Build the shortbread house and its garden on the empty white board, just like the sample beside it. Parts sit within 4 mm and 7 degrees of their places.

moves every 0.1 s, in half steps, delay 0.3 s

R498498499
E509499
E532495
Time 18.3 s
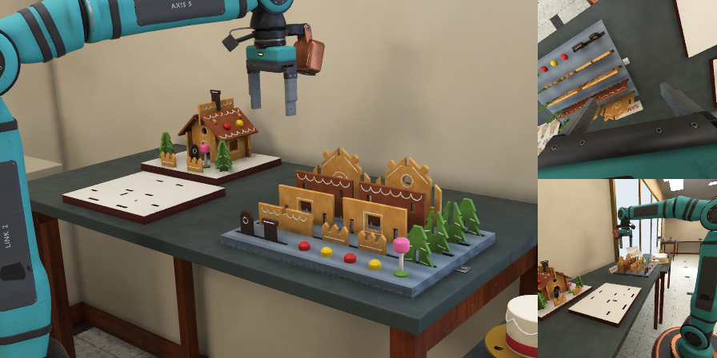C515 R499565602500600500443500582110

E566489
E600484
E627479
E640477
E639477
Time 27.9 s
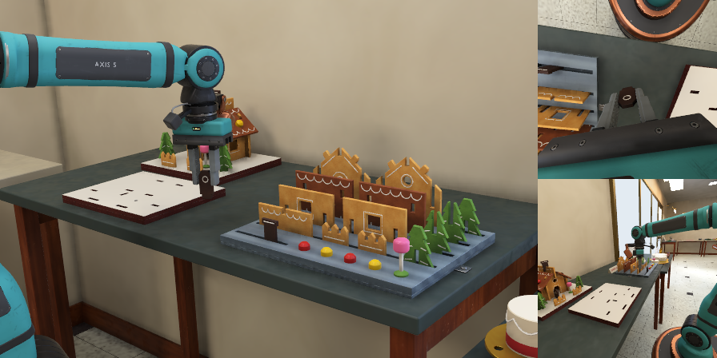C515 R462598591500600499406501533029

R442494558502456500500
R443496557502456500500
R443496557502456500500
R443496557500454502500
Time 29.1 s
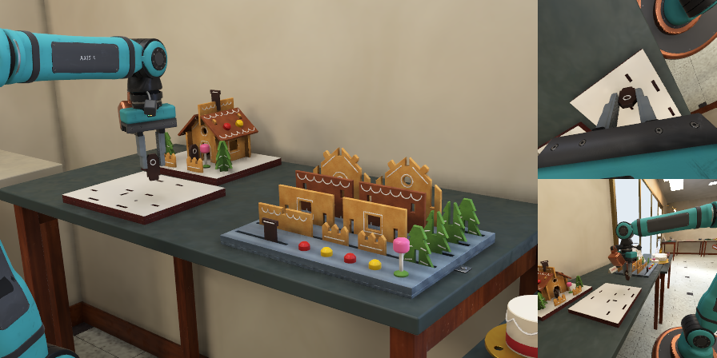C515 R431596624501600500413500451029

R426522579500464500500
R434530567501476501500
R449536551501488501500
R470538529501496501500
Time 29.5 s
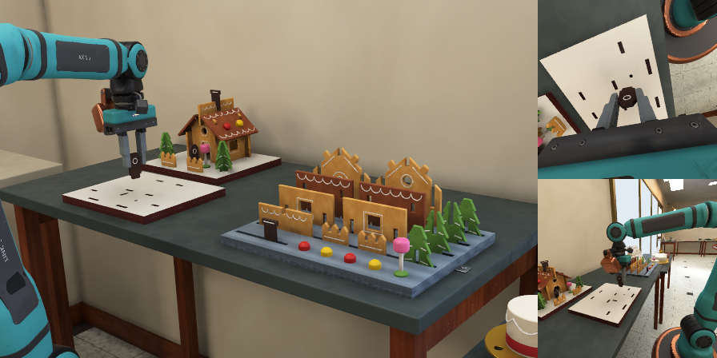C515 R418599637500600500429500430029

R485532513
R495520504
hold
hold
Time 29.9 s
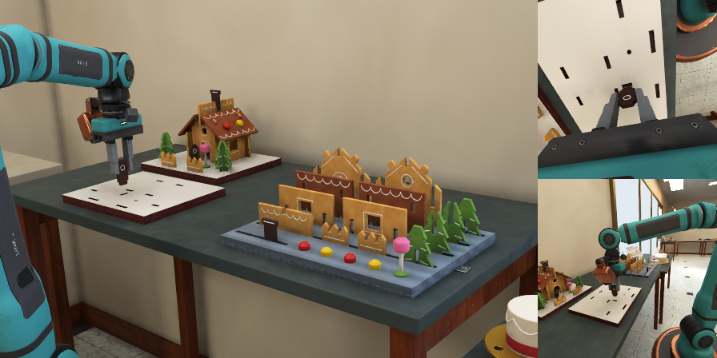C515 R410605646500600499435500424029

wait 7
R500502497
R500506497
R500510497
R499510498500498500500
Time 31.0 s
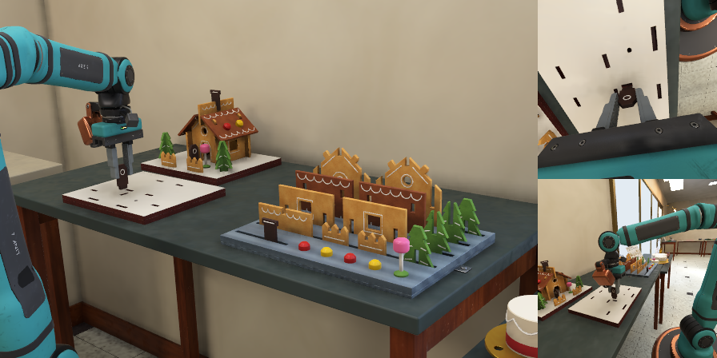C515 R409607647500600500435500424029

R499510498
R499510498
R499510498
R499510498
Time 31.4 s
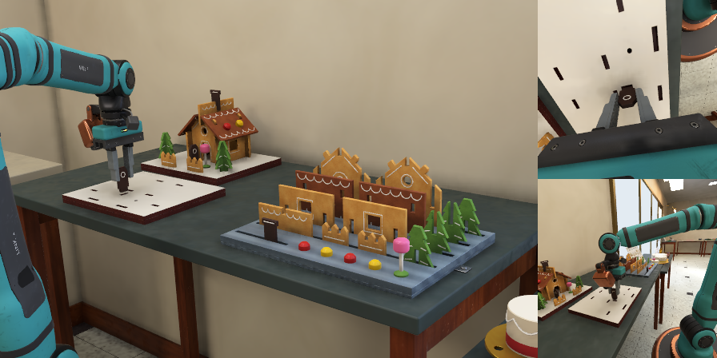C515 R410609647500600500435500424029

R499510498
R500510497
hold
hold
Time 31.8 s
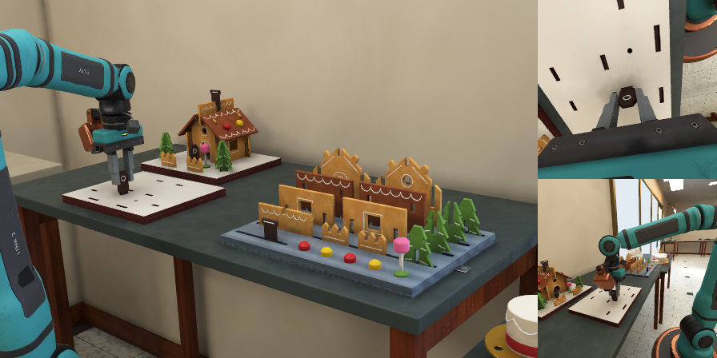C515 R410611647500600500435500424029

hold
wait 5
R499500498500500500507
hold
hold
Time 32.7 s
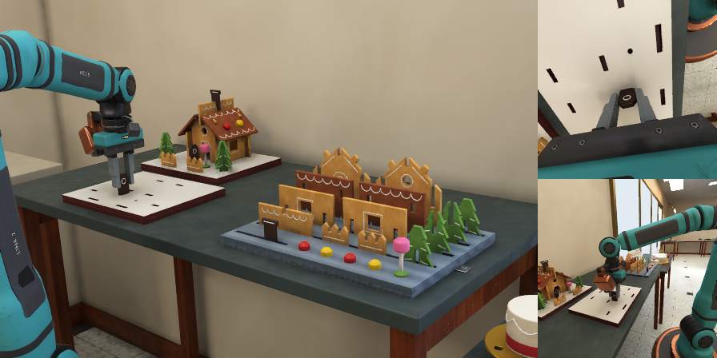C515 R410613646500600500435500424029

hold
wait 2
R499482498
R499466498
R500452497
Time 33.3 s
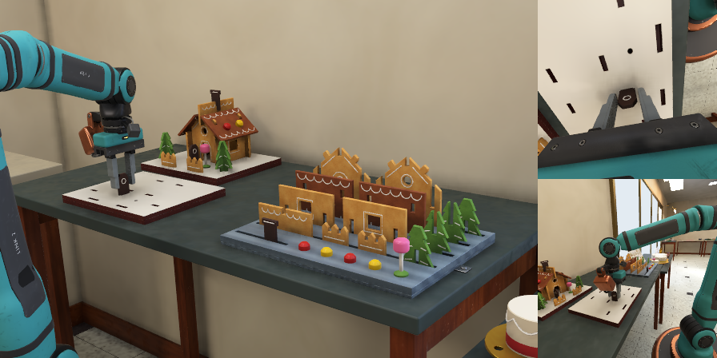C515 R410613647500600500435500424036

R502448496
R512450487
R528456474
R550462457
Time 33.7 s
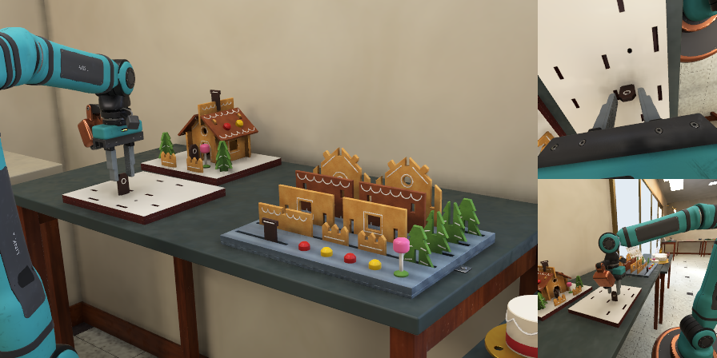C515 R410607647500600500435500424036

R567466443502502499473
R583472430
R592476420
R599482416
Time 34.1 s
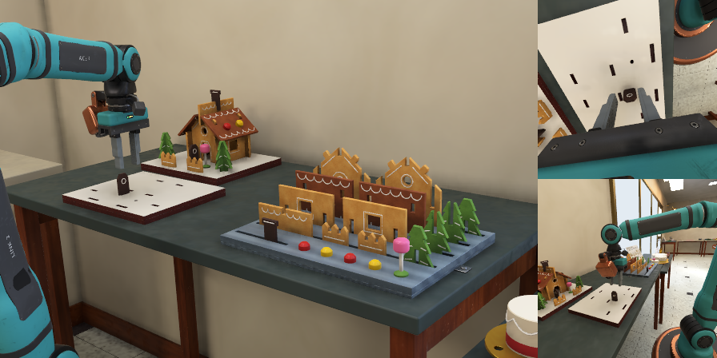C515 R416600642500600500435500424035

R600484414
R599486416
R599490416
R602492416
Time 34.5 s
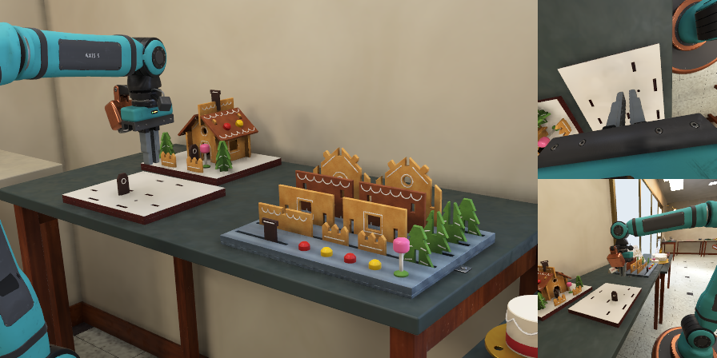C515 R433595628500600501435500424009

R602494416499502498517
R602496416
R601498416
R601498415
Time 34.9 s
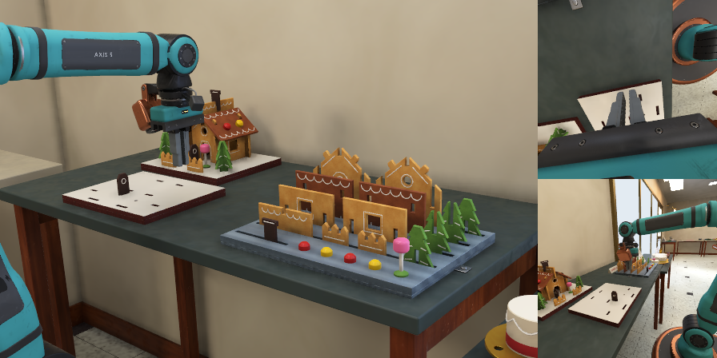C515 R451594612499600501435501424009

R601500415
R601500415
R601504415
R601504415
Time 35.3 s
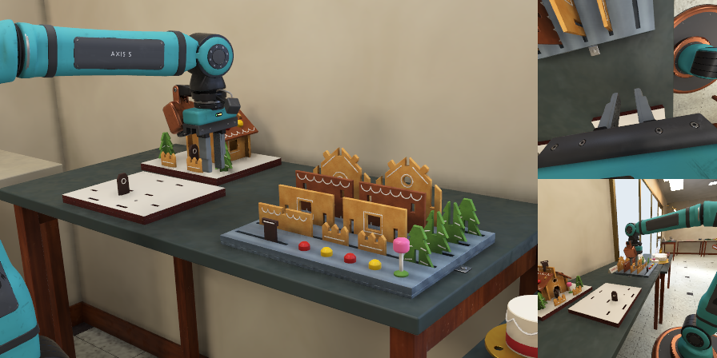C515 R469593597499600501434500425026

R601506415497502500500
R601508415
R601510415
R600514414
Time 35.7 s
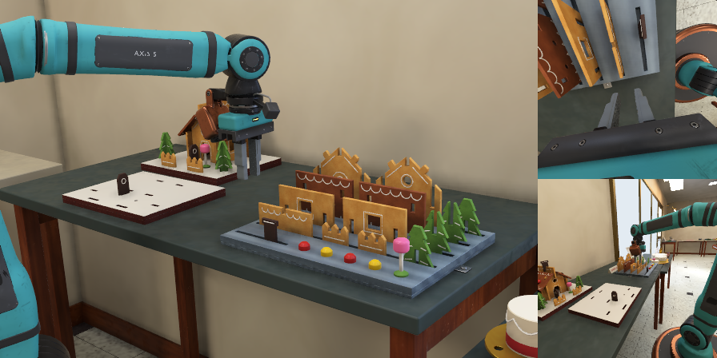C515 R490594580499600501434500425026

R599516416
R594522419497502497500
R587526426
R572530439
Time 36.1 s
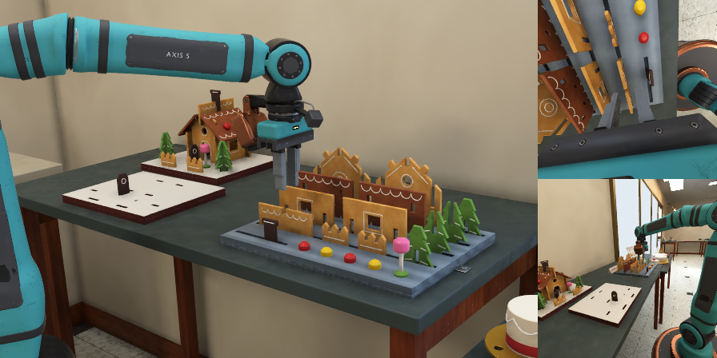C515 R506596567499600501434500425026

R555532453
R533534473
R513530488
R503518497
